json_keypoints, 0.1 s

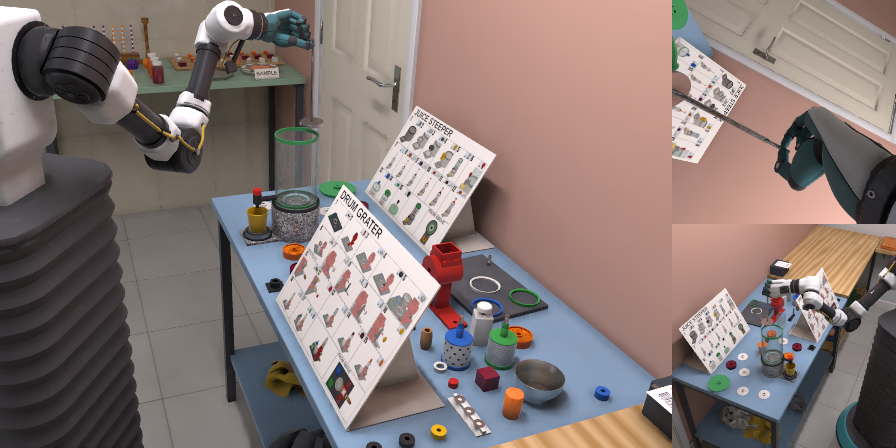R 591 -417 498, 15 -96 -24, 99 16 0, 0, tips 18 37 106, 19 52 108, 6 45 62, -10 43 55, -22 42 50. Base. Camera -923 -819 822, 87 19 -45, 24 -97 4
{"arm": {"points": [572.8, -302.4, 527.0, 581.1, -418.9, 497.9, 600.9, -415.8, 498.0], "thumb": [17.6, 36.6, 106.3], "index": [19.0, 52.3, 108.1], "middle": [6.4, 45.4, 62.4], "ring": [-10.1, 43.3, 55.5], "little": [-22.0, 41.7, 50.5]}, "base": [0.0, 0.0, 0.000]}

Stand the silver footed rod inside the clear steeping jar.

{"arm": {"points": [572.5, -278.8, 523.2, 581.8, -395.3, 494.0, 601.5, -392.0, 494.1], "thumb": [18.8, 48.8, 99.7], "index": [21.7, 40.9, 100.5], "middle": [6.4, 45.4, 62.3], "ring": [-10.2, 43.6, 55.3], "little": [-21.6, 41.7, 50.4]}}
